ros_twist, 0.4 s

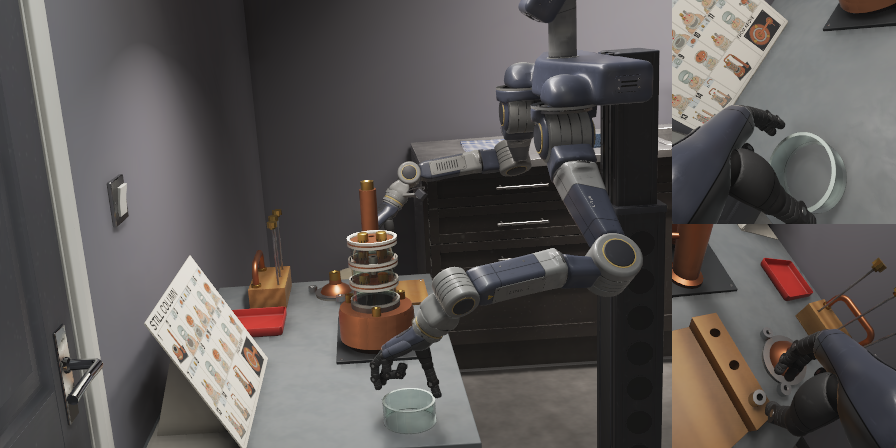R 462 -363 99, 5 3 -100, 87 50 6, 32, tips 15 23 124, 23 70 125, 6 70 125, -10 41 66, -21 39 60. L 433 431 64, 0 0 -100, -86 51 0, 96, tips 15 12 123, 24 -106 124, 6 -106 126, -10 -41 66, -22 -39 60. Base. Camera 487 1875 753, 4 -97 -24, -100 -2 -8

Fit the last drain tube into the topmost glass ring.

right_twist: {linear: {x: -0.004, y: -0.002, z: -0.060}, angular: {x: -0.01, y: 0.01, z: -0.02}}
right_gripper: {position: 0.032}
right_thumb: {thumb_x: 0.000, thumb_y: 0.000, thumb_z: 0.000}
right_index: {index_x: 0.000, index_y: 0.000, index_z: 0.000}
right_middle: {middle_x: 0.000, middle_y: 0.000, middle_z: 0.000}
right_ring: {ring_x: 0.000, ring_y: 0.000, ring_z: 0.000}
right_little: {little_x: 0.000, little_y: 0.000, little_z: 0.000}
left_twist: {linear: {x: 0.000, y: 0.000, z: 0.000}, angular: {x: 0.00, y: 0.00, z: 0.00}}
left_gripper: {position: 0.096}
left_thumb: {thumb_x: 0.000, thumb_y: 0.000, thumb_z: 0.000}
left_index: {index_x: 0.000, index_y: 0.000, index_z: 0.000}
left_middle: {middle_x: 0.000, middle_y: 0.000, middle_z: 0.000}
left_ring: {ring_x: 0.000, ring_y: 0.000, ring_z: 0.000}
left_little: {little_x: 0.000, little_y: 0.000, little_z: 0.000}
cmd_vel: {linear: {x: 0.000, y: 0.000}, angular: {z: 0.000}}
